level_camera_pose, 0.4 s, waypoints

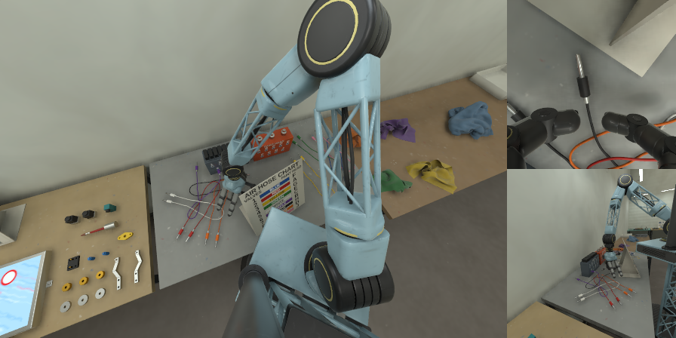R -83 830 308, -1 100 -3, -46 -3 -89, 23, tips 0 -24 157, 30 125 157, 0 22 160, -30 125 157. Camera 867, 0 89 46, 100 0 0
R479708327499600497454497411023t500500500i500500500m500500500r500500500

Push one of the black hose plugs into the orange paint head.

R478701327497600498411497454024i500499500r500501500
